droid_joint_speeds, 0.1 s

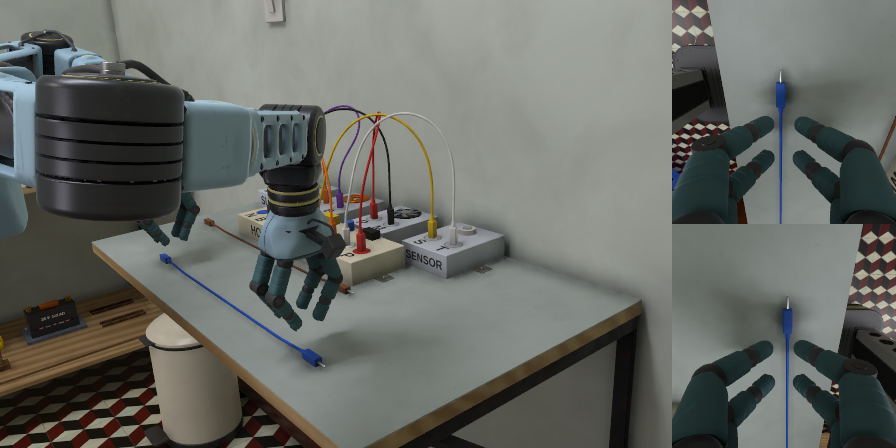R joints 88 86 -99 127 -93 78 40, 363 -314 861, 0 9 -100, -100 0 0, 17, tips 18 -17 131, 19 17 131, -19 16 131, -19 -17 131. L joints 100 44 -111 126 -92 70 80, 363 107 860, 0 -8 -100, 100 0 0, 18, tips 18 17 131, 19 -17 131, -19 -17 131, -19 17 131. Torso joints 647. Base. Camera -4 -941 1199, 54 78 -30, 81 -58 -7

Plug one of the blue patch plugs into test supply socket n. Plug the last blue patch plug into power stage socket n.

[-0.05, -0.02, -0.02, 0.01, -0.09, -0.03, 0.05, 0.84, 0.000, 0.000, 0.000, 0.000, 0.000, 0.000, 0.000, 0.000, 0.000, 0.000, 0.000, 0.000, -0.04, -0.01, -0.02, -0.01, -0.06, -0.02, 0.02, 0.84, 0.000, 0.000, 0.000, 0.000, 0.000, 0.000, 0.000, 0.000, 0.000, 0.000, 0.000, 0.000, 0.000, 0.000, 0.000, 0.00]
